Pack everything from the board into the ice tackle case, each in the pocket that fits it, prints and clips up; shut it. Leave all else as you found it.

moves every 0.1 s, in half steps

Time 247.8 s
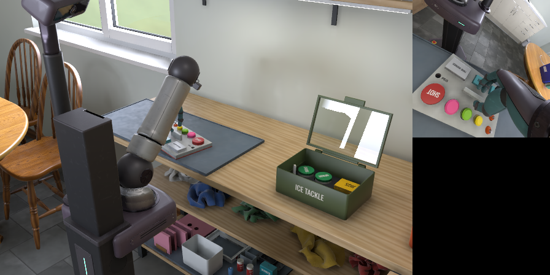C526 R464700683514599510420517442027t515526624i524568625m506568625r490540566l479539560e479620612

R499522498t500501500
R499532498t500501500i500499500
R499532498t500507498i500496499m500496498r500500499l500500498
R499528498t500504500i500496500m500495500r500500501l500500499
R499524498i500496500l501500500
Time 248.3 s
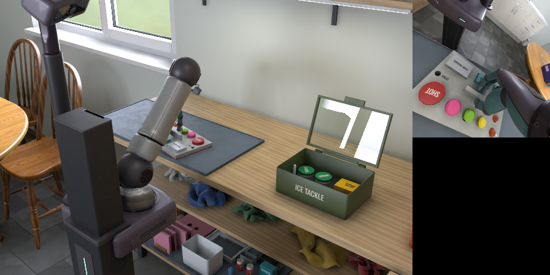C526 R464705683514599510420517442017t515532623i524564625m506564624r490540565l479539559e480621613

R501518498t500500501i500497501m500497501r500500501l500500501
R501510498t500502500i500496500m500495500
R501506498t500503500i500496500m500495500
Rt500504500i500495500m500499500
Ri500495500
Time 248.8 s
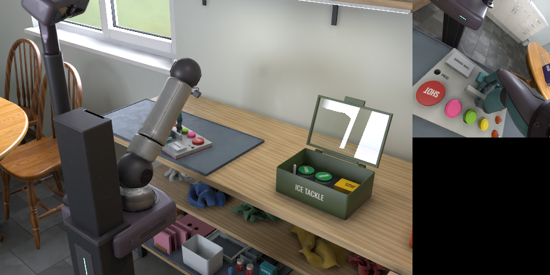C526 R463708683514599510420517442010t515534624i524559625m506559626r490540567l478539560e480622614

Rt500501500i500499500m500498499
R501498498t501508497i499496498m500493497r500500498l501500498
R501496498t501515494i498493496m500490496r500500497
R501494498t502518493i498491496m499490496l501500497
R501488496m499490496r500500497
R501476496500502500500r500500497l501500497
